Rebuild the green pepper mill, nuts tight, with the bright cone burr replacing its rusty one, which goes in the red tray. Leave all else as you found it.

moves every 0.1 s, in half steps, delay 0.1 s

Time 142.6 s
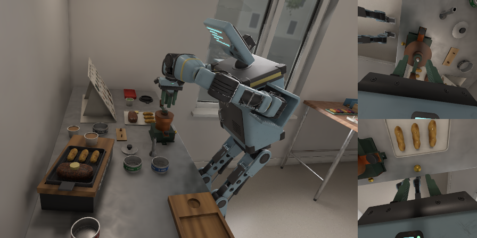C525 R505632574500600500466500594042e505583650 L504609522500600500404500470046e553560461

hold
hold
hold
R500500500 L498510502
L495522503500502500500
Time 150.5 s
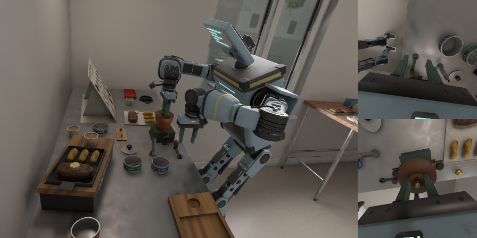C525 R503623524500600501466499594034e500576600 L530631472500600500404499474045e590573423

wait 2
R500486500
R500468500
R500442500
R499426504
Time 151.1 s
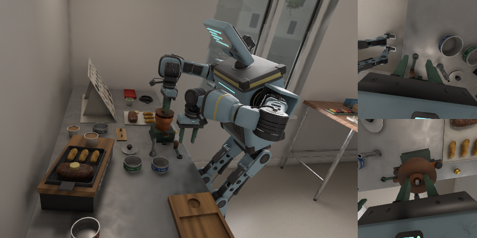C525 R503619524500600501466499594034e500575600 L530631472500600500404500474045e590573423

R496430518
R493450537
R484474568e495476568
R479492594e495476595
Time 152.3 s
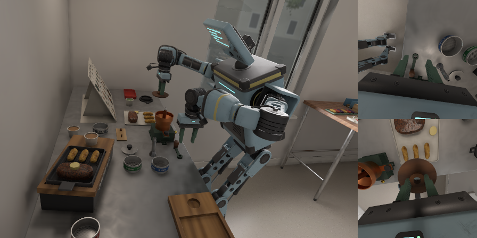C525 R492616576500600500466500594034e505573648 L530631472499600500404499474045e590573423

R478546600e545528582
R480548598e550522577
R480552598
R479554596
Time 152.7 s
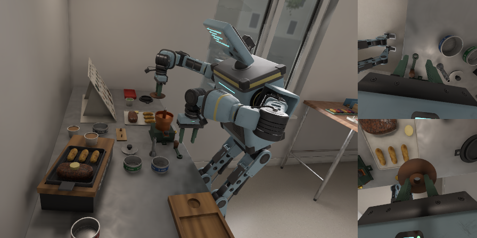C525 R488626598500600500466500594034e515579667 L530631472499600500404499474045e590573423

R482562592
R483568586502500500500
R486574569
R490576549
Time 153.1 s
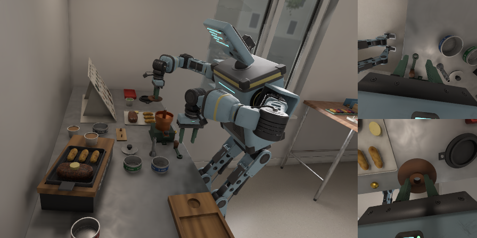C525 R483640617501600500466500594034e526584680 L530631472499600500404499474045e590573423

R495566525
R498550508
R500534500
R500524500500500500522
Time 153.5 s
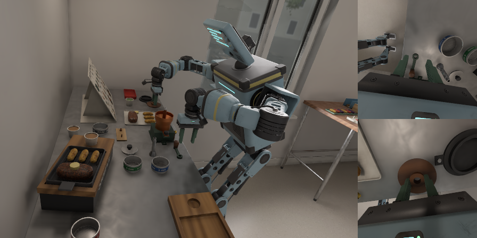C525 R482654622500600500466500594034e529587682 L530631472500600500404499473045e590573423

R500512500
hold
hold
hold
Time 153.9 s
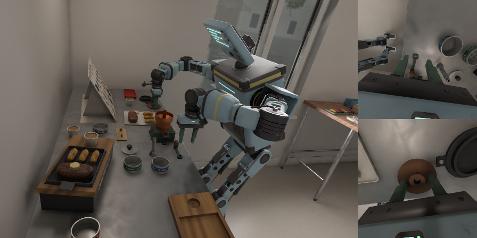C525 R482656622500600500466500594056e529588682 L530631472500600500404499474045e590573423

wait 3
R498498500
R498492500
R500486500
R500472500
R501456496500500500480
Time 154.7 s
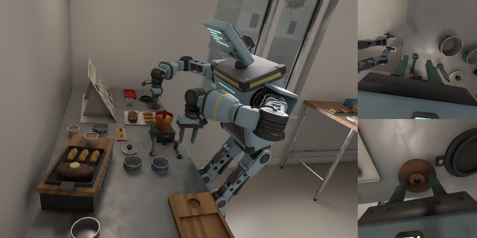C525 R482654622501600500466500594056e529588682 L530631472500600500404500474045e590573423

R503434484
R507416467
R512414441500502500500
R516422420
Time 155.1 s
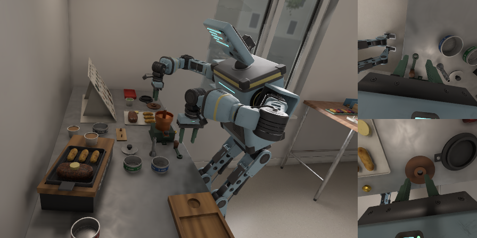C525 R483640618500600500466500594036e528585681 L530631472500600500404499474045e590573423

R519434406500502500500e444476442
R520446398e442472433
R521454394500504500500
R523462394
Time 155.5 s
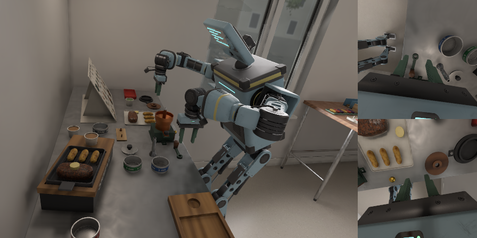C525 R487625599500600501467499594036e516580669 L530631472499600500404499474045e590573423

R523464393498502500500
R524468389498502500500
R522472388e461474400
R522476388500502500500e468474396
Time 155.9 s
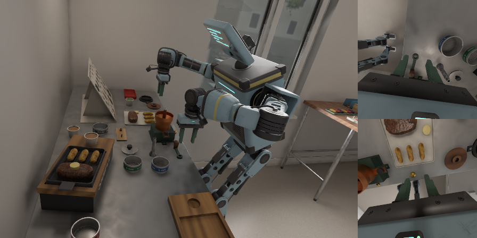C525 R492617575500600501469499595036e505576650 L530631472500600500404500474045e590573423

R522478388e476476395
R524480389498502500500
R524482389
R522484388498502500500
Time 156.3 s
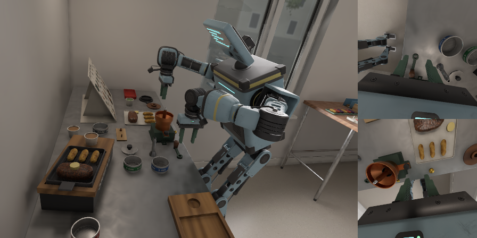C525 R497612550500600501471499596036e499571626 L530631472500600500404500474045e590573423

R520486398500502502500
R517490416500502502500
R512494441
R507498465
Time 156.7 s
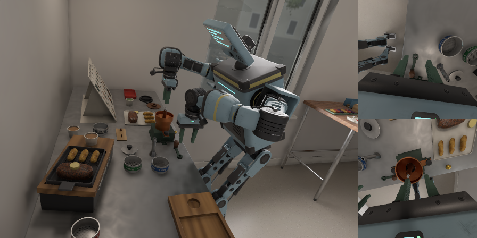C525 R502609528500600501472499596036e500568604 L530631472500600500404500474045e590573423

R503498484
hold
hold
hold
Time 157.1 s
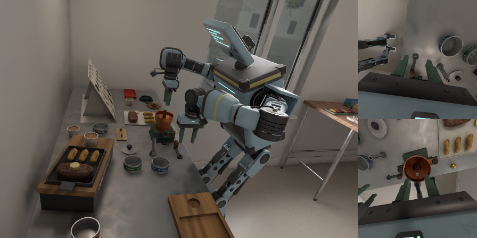C525 R503609524500600501472499596036e501568599 L530631472500600500404499474045e590573423

R500508500
R500518500
R498534502
R498548502
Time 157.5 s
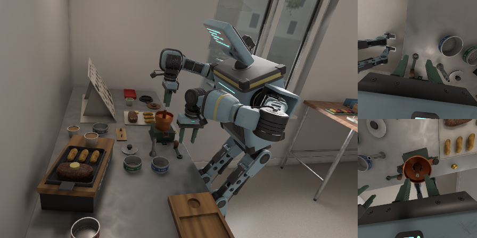C525 R503612524500600500472500596036e501569600 L530631472499600500404499474045e590573423

R500558502e495524503
R500562500e496524507
R500550500
R500534500
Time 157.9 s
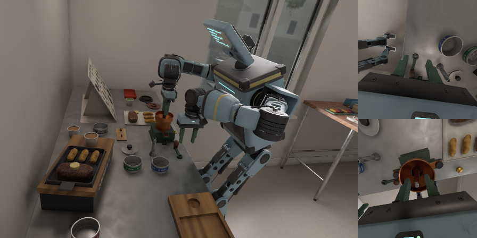C525 R503624524500600501472500596036e500574600 L530631472499600500404499473045e590573423

R500518500
hold
hold
R500500500500500500464
hold
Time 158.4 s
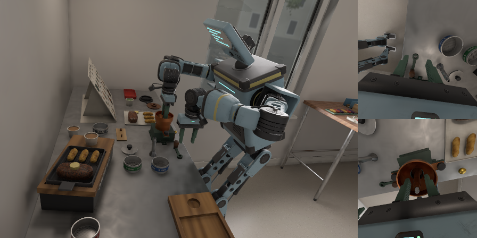C525 R503627524500600500472500596036e500577601 L530631472500600500404499474045e590573423

hold
hold
hold
hold
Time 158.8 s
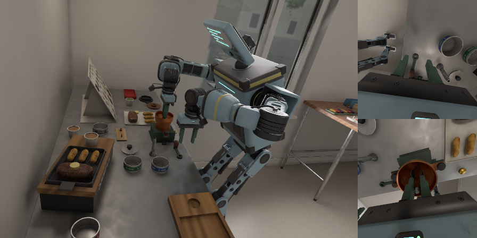C525 R503627524500600500472500596015e500577601 L530631472500600500404499474045e590573423

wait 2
R500490500
R500476500
R500458500
R500442500
R500424500
